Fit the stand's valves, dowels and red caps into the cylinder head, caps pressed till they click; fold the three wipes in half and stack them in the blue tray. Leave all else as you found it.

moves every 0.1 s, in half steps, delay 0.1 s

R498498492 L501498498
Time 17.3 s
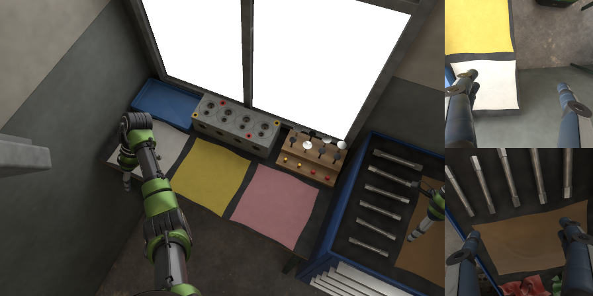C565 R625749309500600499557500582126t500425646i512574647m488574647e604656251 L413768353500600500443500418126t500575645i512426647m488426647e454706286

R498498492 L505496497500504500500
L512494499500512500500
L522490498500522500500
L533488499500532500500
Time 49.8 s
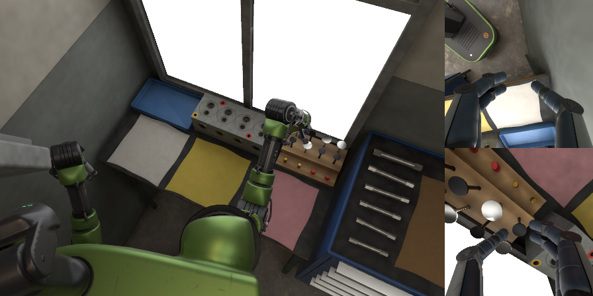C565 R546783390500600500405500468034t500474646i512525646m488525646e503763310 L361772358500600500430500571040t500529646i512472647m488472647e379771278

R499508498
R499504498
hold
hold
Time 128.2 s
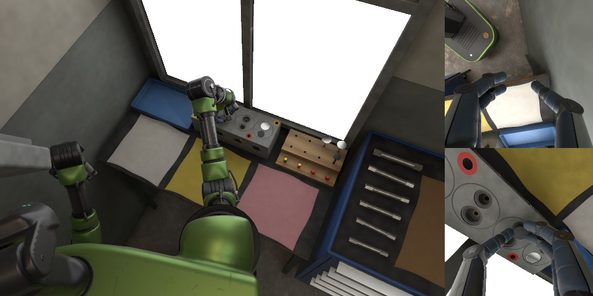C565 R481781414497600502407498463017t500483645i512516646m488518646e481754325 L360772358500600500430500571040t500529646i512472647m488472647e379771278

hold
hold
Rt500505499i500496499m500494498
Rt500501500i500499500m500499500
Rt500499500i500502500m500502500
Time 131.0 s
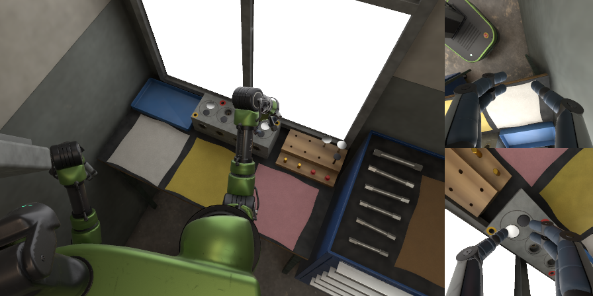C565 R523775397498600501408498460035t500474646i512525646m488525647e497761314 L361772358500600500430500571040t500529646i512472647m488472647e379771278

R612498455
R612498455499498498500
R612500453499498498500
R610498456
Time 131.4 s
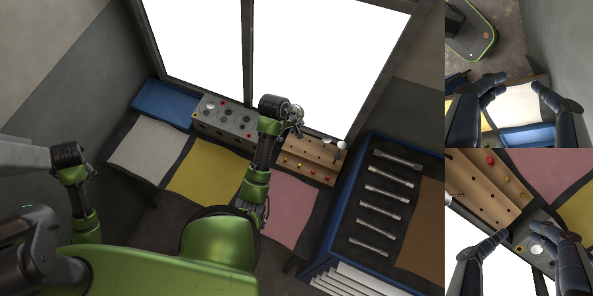C565 R543775389498600501409498458035t500474646i512525646m488525647e504762311 L361772358500600500430500571040t500529646i512472647m488472647e378771278

R610498454499498498500
R610498456499498498500
R612498453499498498500
R610498456499498498500
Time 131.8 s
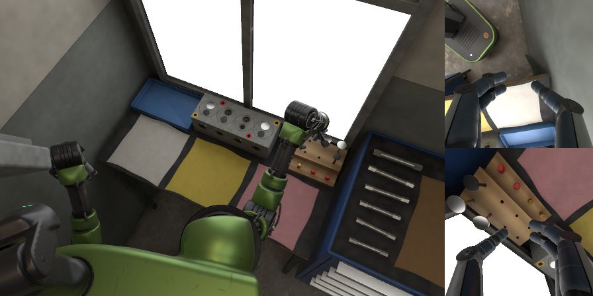C565 R562775381498600500410499457035t500474646i512525646m488525647e511762308 L361772358500600500430500571040t500529646i512472647m488472647e379771278

R605500457499498498500
R597502459
R576508467499498498500
R556510477
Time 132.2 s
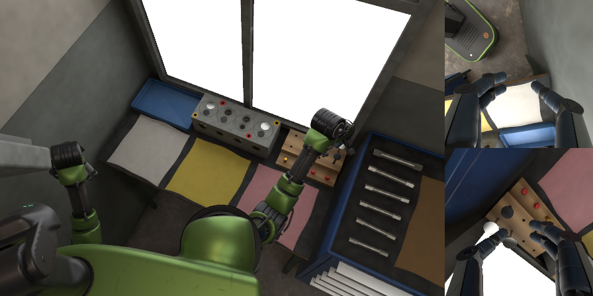C565 R579776374499600500410499456035t500474646i512525646m488525647e518761306 L361772358500600500430500571040t500529646i512472647m488472647e379771278

R533512485
R518510491501500498500
R507506494
hold
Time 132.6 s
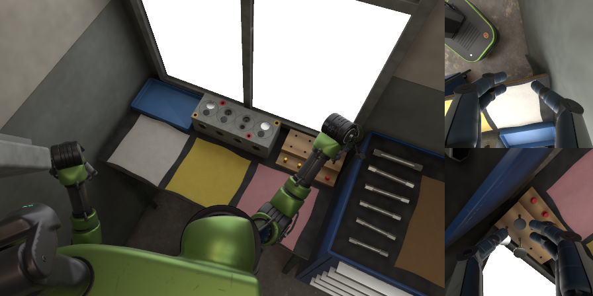C565 R584778373500600500410500456035t500474646i512525646m488525647e519761305 L361772358500600500430500571040t500529646i512472647m488472647e379771278

hold
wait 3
R496496499
hold
hold
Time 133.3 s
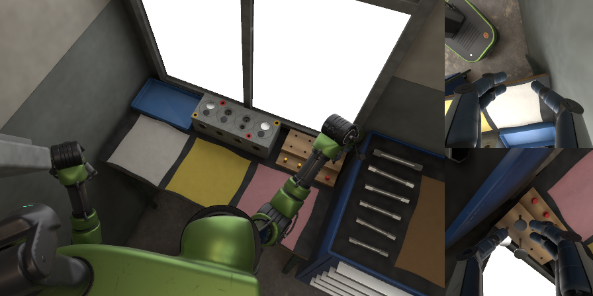C565 R584778373500600500410500456035t500474646i512525646m488525647e519761305 L361772358500600500430500571040t500529646i512472647m488472647e379771278

hold
hold
R499500496
R499504496
R499508496
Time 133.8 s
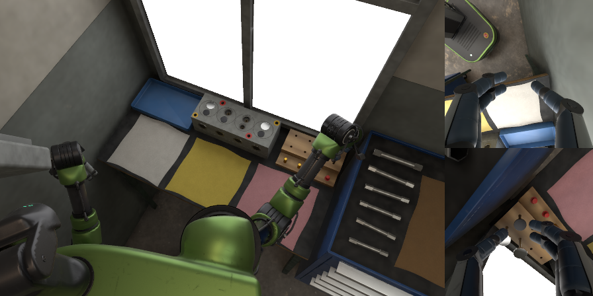C565 R584778372500600500410500456035t500474646i512525646m488525647e519761305 L361772358500600500430500571040t500529646i512472647m488472647e379771278

R499512498
R499512498
R498512499
R498512499
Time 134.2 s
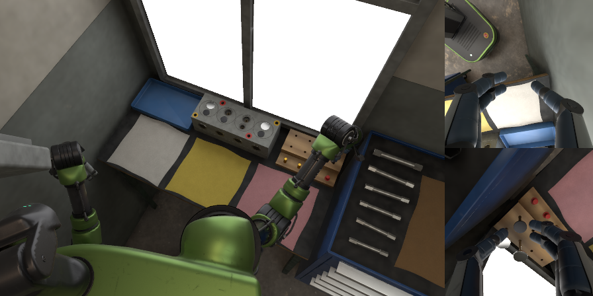C565 R584780372500600500410500456035t500474646i512525646m488525647e518761304 L361772358500600500430500571040t500529646i512472647m488472647e379771278

R498512499
R499512496
R499512496
R499514496
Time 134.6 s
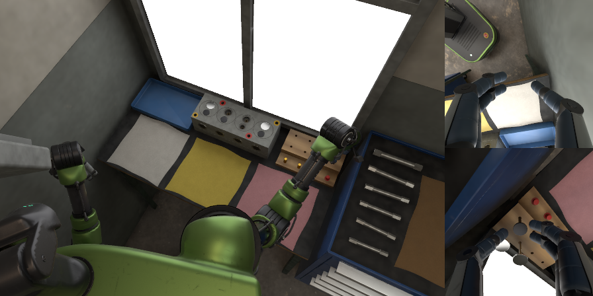C565 R584783372500600500410500456035t500474646i512525646m488525647e518762304 L361772358500600500430500571040t500529646i512472647m488472647e379771278

R499512498
R499510498
hold
R499502498
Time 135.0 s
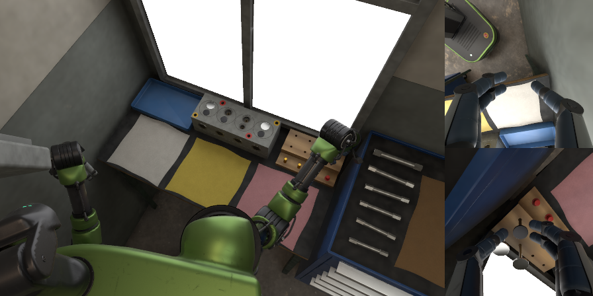C565 R584785372500600500410500456035t500474646i512525646m488525647e517762303 L361772358500600500430500571040t500529646i512472647m488472647e379771278

hold
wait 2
Rt500505500i500496500m500496500
Rm500495500
Rt500506500i500495500m500495500
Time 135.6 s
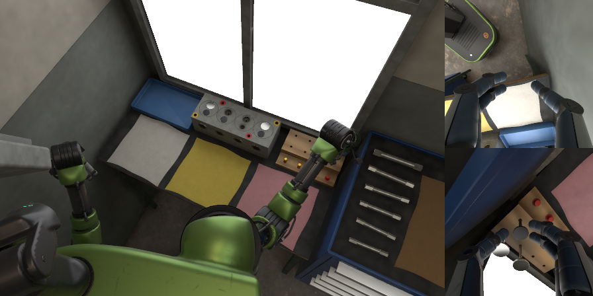C565 R584785372500600500410500456029t500477646i512523646m488523647e517762303 L361772358500600500430500571040t500529646i512472647m488472647e379771278

Rt500506500i500495500m500495500
Rt500506500i500495500m500495500
Rt500506500i500495500m500495500
Rt500500499i500495500m500500499
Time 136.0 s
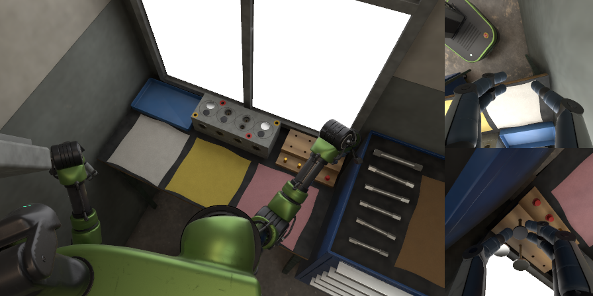C565 R584785372500600500410500456019t500482646i512518647m488519647e517762303 L361772358500600500430500571040t500529646i512472647m488472647e379771278

Rt500503499i500499500m500497499
Rt500508497i500496499m500493498
Rt500511496i500496498m500492498
Ri500495498
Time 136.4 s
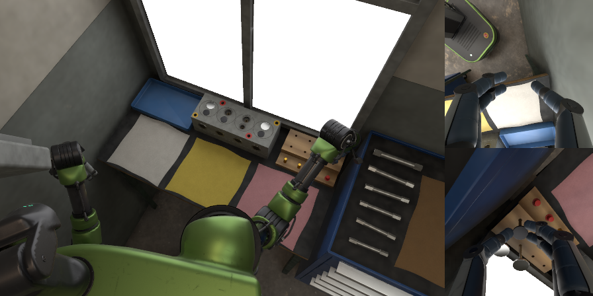C565 R584785372500600500410500456018t500483645i512517647m488519647e517762303 L361772358500600500430500571040t500529646i512472647m488472647e379771278

Rt500509497i500494497m500491497
hold
Ri500494498
hold
hold
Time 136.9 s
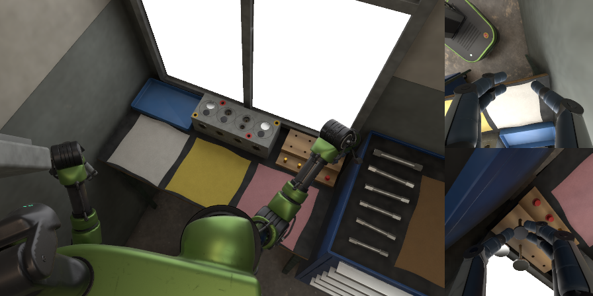C565 R584785372500600500410500456017t500484645i512517646m488519647e517762303 L361772358500600500430500571040t500529646i512472647m488472647e379771278

R498490499
R498482499
R498472499
R499466496
R499460498
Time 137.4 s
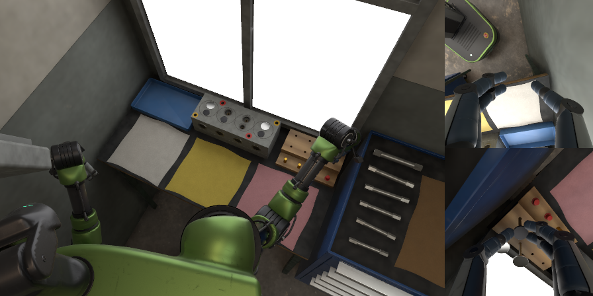C565 R584782372500600500410500456017t500484645i512517646m488519647e518762304 L361772358500600500430500571040t500529646i512472647m488472647e379771278

R499456498
R498450499
R498442499
R498430499
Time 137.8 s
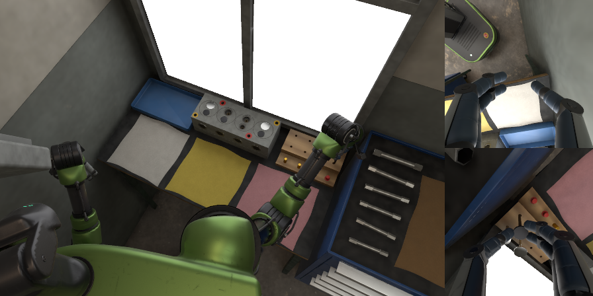C565 R584774372500600500410500456017t500484645i512517646m488519647e520760306 L361772358500600500430500571040t500529646i512472647m488472647e379771278

R498424499
R492424500
R478432504
R456448512
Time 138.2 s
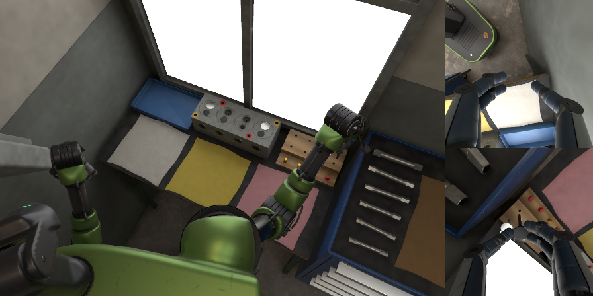C565 R583762373500600500410500456017t500484645i512517646m488519647e523757311 L361772358500600500430500571040t500529646i512472647m488472647e379771278

R432466523498502501500
R409482533
R398492536500502500500
R392498537
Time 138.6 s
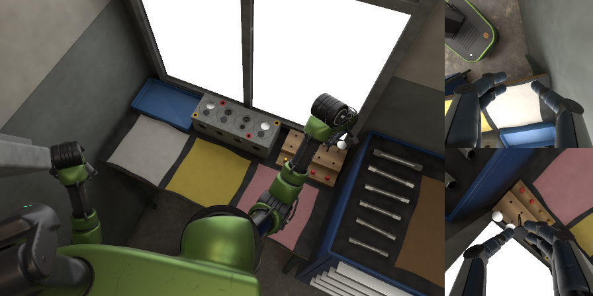C565 R570757378500600500410500457017t500484645i512517646m488519647e518757314 L361772358500600500430500571040t500529646i512472647m488472647e379771278

R390498538500502500500
R390498538
R391498540
R391500540
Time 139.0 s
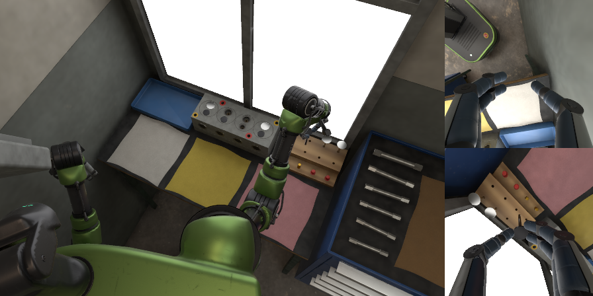C565 R551757385500600500410500457017t500484645i512517646m488519647e509758317 L361772358500600500430500571040t500529646i512472647m488472647e379771278

R392500537501502502500
R392498537
R392498537
R390498538500502500500
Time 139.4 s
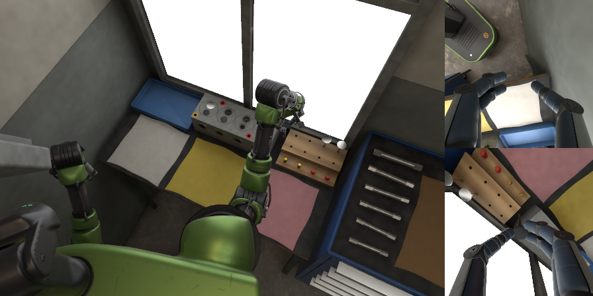C565 R532758393500600500409500458017t500484645i512517646m488519647e502757321 L361772358500600500430500571040t500529646i512472647m488472647e379771278

R393498539
R393498539
R394498539
R400500535
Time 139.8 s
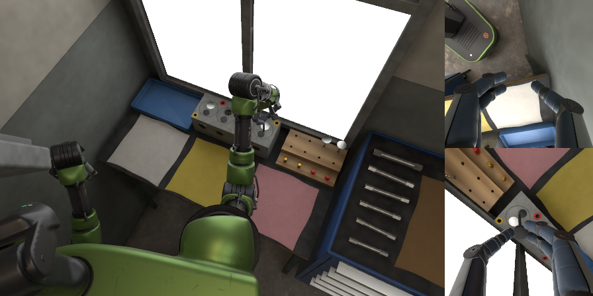C565 R514758400500600500409500459017t500484645i512517646m488519647e493755325 L361772358500600500430500571040t500529646i512472647m488472647e379771278

R413498530
R432498523
R450498515501502502500
R471498508
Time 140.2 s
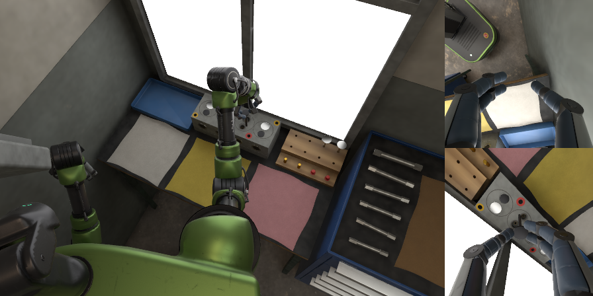C565 R501758405500600500409500459017t500484645i512517646m488519647e488753328 L360772358500600500430500571040t500529646i512472647m488472647e379771278

hold
hold
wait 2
Rt500507498
R501500498
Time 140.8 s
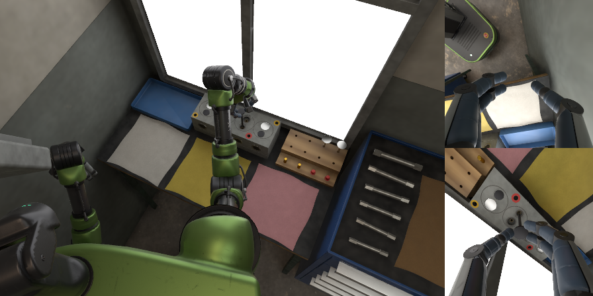C565 R499758406500600500408500460017t500484645i512517646m488519647e487752329 L360772358500600500430500571040t500529646i512472647m488472647e379771278

hold
hold
R501498498
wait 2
R501502498502500499500
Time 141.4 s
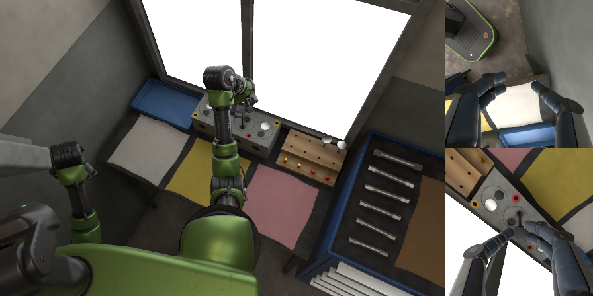C565 R499758405500600500408499460017t500483646i512516646m488519647e487752328 L360772358500600500430500571040t500529646i512472647m488472647e379771278

R501506496504500499500
R501512496506500500500
R500514494507498502500
R501516496
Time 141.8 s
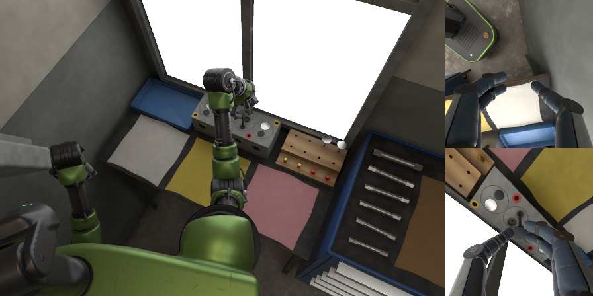C565 R499760405499600503409501460017t500483646i512516646m488518647e487754326 L360772358500600500430500571040t500529646i512472647m488472647e379771278

R501518496
R501516498502500499500
R499514498
R499510498
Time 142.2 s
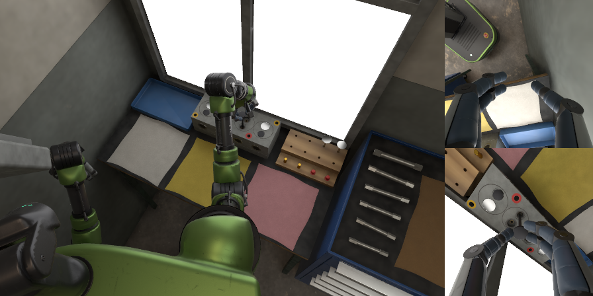C565 R500763405499600504409501459017t500483646i512516646m488518647e487756324 L360772358500600500430500571040t500529646i512472647m488472647e379771278

R499508498
hold
hold
hold
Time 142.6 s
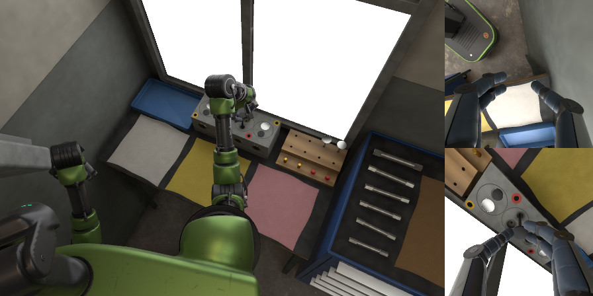C565 R500764405499600504409501459017t500483646i512516646m488518647e487756324 L360772358500600500430500571040t500529646i512472647m488472647e379771278

hold
R499500496
R499502496501500502500
R499504496
R499506498
R499508498
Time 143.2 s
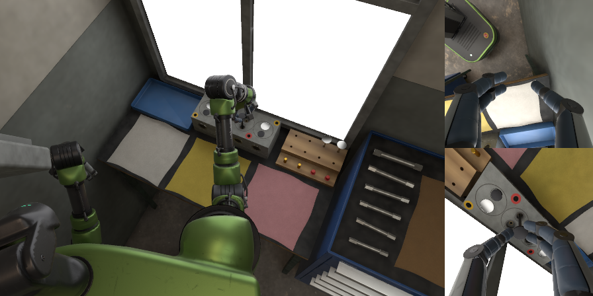C565 R499765405498600504409500459017t500483646i512516646m488518647e488756323 L360772358500600500430500571040t500529646i512472647m488472647e379771278

R499510498
R501510498
R501510498
R501510498
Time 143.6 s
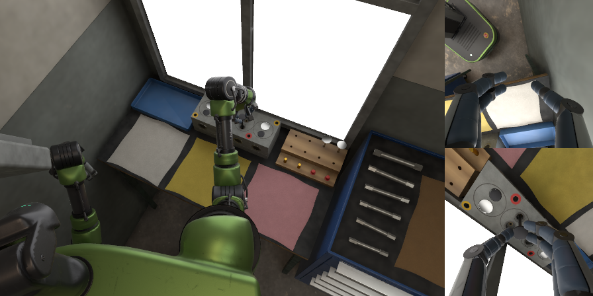C565 R499767405498600504409500459017t500483646i512516646m488518647e488757322 L360772358500600500430500571040t500529646i512472647m488472647e379771278

R499510498
R499512498
R499512498
R499512498
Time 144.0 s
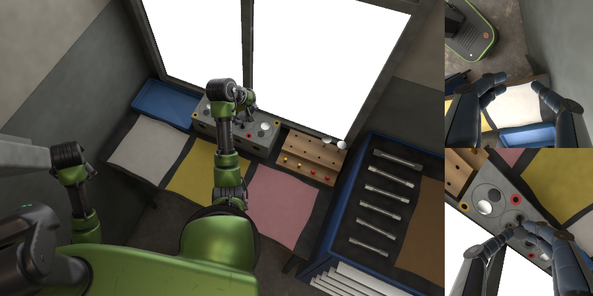C565 R499769405498600504409500459017t500483646i512516646m488518647e488758321 L360772358500600500430500571040t500529646i512472647m488472647e379771278

R499512498
R499512498
R501512496
R501510498
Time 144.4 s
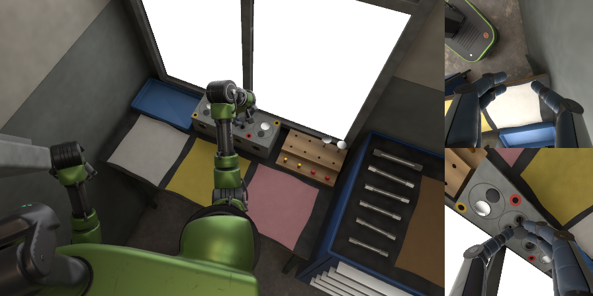C565 R499772405498600504409500459017t500483646i512516646m488518647e488758320 L360772358500600500430500571040t500529646i512472647m488472647e379771278

R501510498
R499512498
R499512498
R499512498
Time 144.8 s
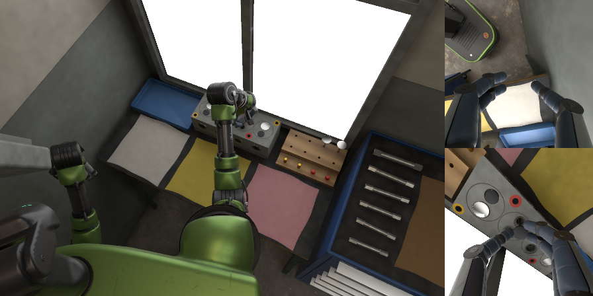C565 R499774405498600504409500459017t500483646i512516646m488518647e488759319 L360772358500600500430500571040t500529646i512472647m488472647e379771278

R499512498
R499512498
R499512498
R501512498
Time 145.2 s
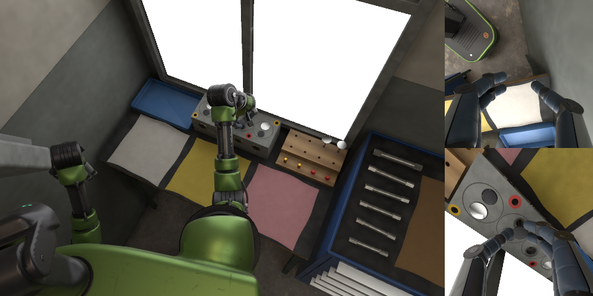C565 R499776405498600504409500459017t500483646i512516646m488518647e488759318 L360772358500600500430500571040t500529646i512472647m488472647e379771278

R501512498
R501512498
R499510498
R499512498
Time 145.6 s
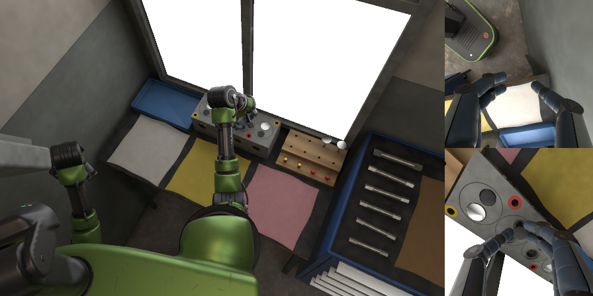C565 R499779405498600504409500459017t500483646i512516646m488519647e488760317 L360772358500600500430500571040t500529646i512472647m488472647e379771278

R499512498
R501512498
R501512498
hold
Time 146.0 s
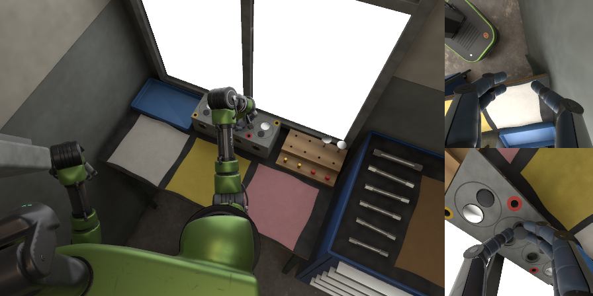C565 R499781405498600504409500459017t500483646i512516646m488519647e488760317 L360772358500600500430500571040t500529646i512472647m488472647e379771278

hold
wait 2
Rt500504499i500497499m500496499
Rt500499500i500499500m500499500
Rt500498500i500502500m500501500
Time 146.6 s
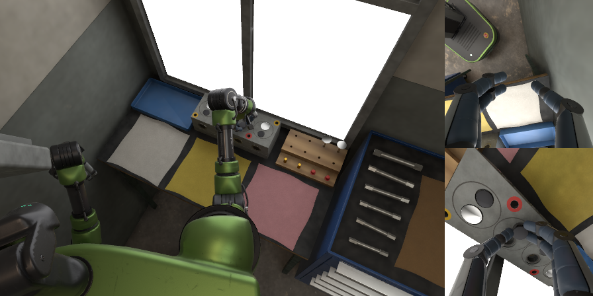C565 R499781405498600504409500459018t500483646i512516646m488519647e488760316 L360772358500600500430500571040t500529646i512472647m488472647e379771278

Rt500497500i500503500m500503500
Rt500497500i500504500m500504500
Rt500492500i500508500m500508500
Rt500489499i500510500m500508499
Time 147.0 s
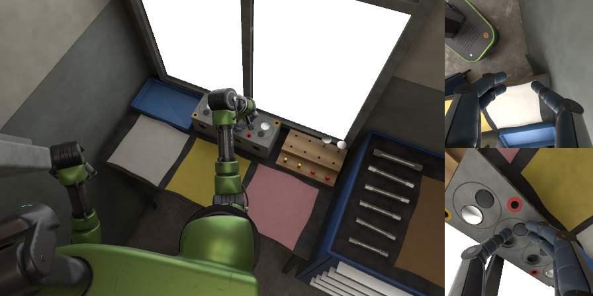C565 R500781405498600504409500459028t500478646i512521646m488524647e488760316 L360772358500600500430500571040t500529646i512472647m488472647e379771278

hold
Rt500495500i500505500m500503500
hold
hold
hold
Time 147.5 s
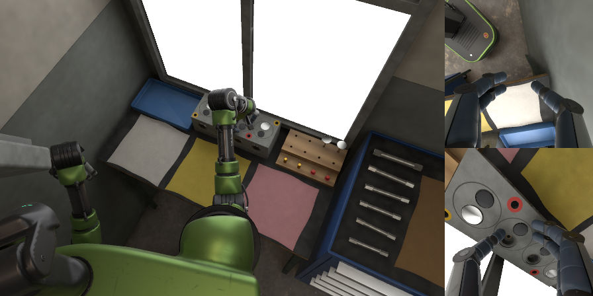C565 R500781405498600504409500459044t500469646i512529646m488530647e488760316 L360772358500600500430500571040t500529646i512472647m488472647e379771278

R499494498 L499494498
R499480498e501482502 L499480498e501482502
R499462498e501464502 L499462498e501464502
R499446498e499448502 L499446498e501448502
R499442496e501444502 L501442498e499446504
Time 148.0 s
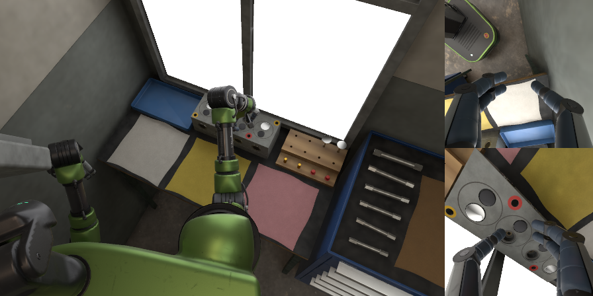C565 R499776405498600504409500459044t500469646i512529646m488530647e488756316 L360767358500600500430500571040t500529646i512472647m488472647e378766279

R499448496e501446502 L501448498e501446502
R499462498e500456500 L501462498e499456498
L499480498
hold
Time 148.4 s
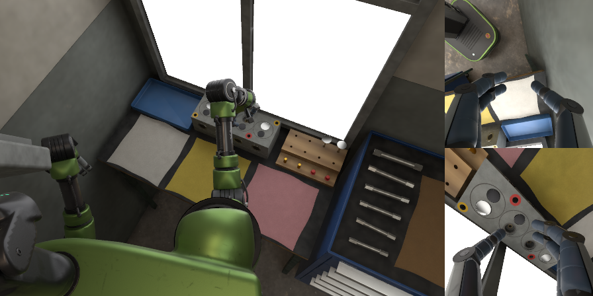C565 R499769405498600504409500459044t500469646i512529646m488530647e488748316 L361760358500600500430500571040t500529646i512472647m488472647e379758278

R501498498
hold
hold
R515498494502508499500t500501500m500499500
R534498489502516501500
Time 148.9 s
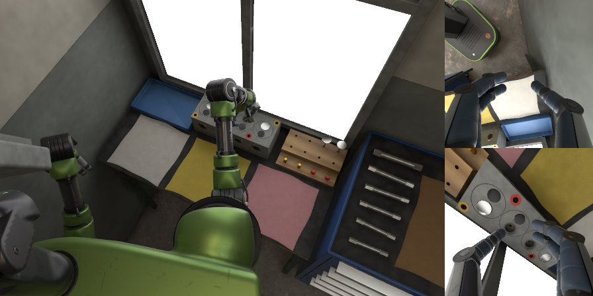C565 R500769405498600504408500460043t500469646i512529646m488530647e488748316 L360760358500600500430500571040t500529646i512472647m488472647e379758278

R557500482504526501500
R575502480507532502500
R583502478507536502500
R586502475507538502500
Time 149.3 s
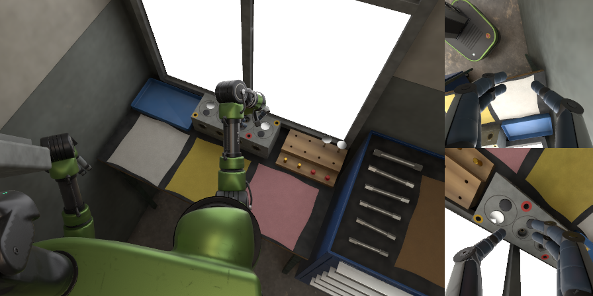C565 R511770402498600508403500476042t500470646i512529646m488529647e492749314 L360760358500600500430500571040t500529646i512472647m488472647e378758278

R586502475506538500500
R586504475508540500500
R586502475508540500500
R584502475506538500500
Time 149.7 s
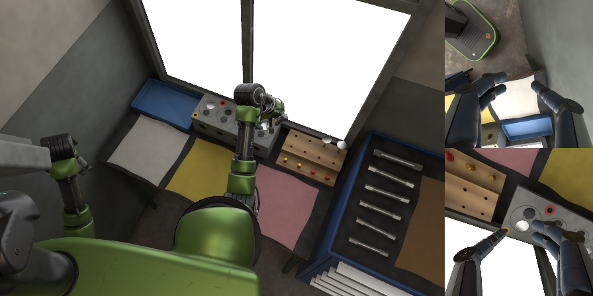C565 R526770398500599513400500500042t500470646i512529646m488529647e496750312 L360760358500600500430500571040t500529646i512472647m488472647e378758278

R585502477506538500500
R583504478506538500500
R582502480506538500500
R578502481506538500500
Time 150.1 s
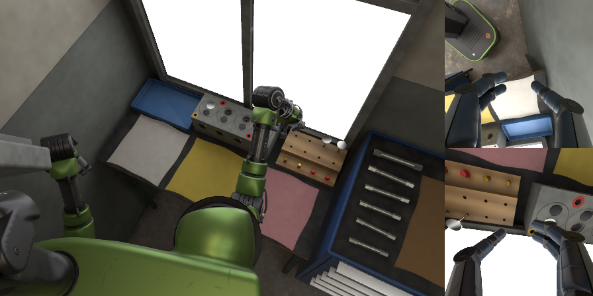C565 R541771394502599516403499522042t500470646i512529646m488529647e501749312 L361760358500600500430500571040t500529646i512472647m488472647e379758278

R572504485504538499500
R567506486501540498500
R563506489501540498500
R562504492501540498500
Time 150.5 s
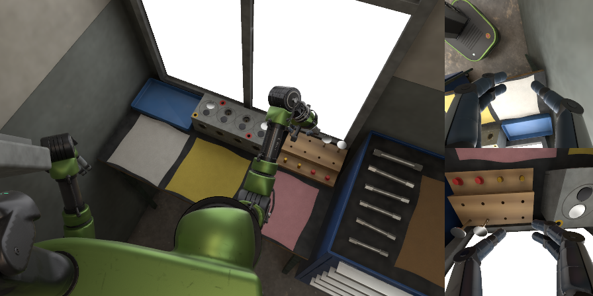C565 R553772392507598517410498544042t500470646i512529646m488529647e506748314 L361760358500600500430500571040t500529646i512472647m488472647e379758278

R561504490502538499500
R561504490502538499500
R563504489502538499500
R562504492501540498500
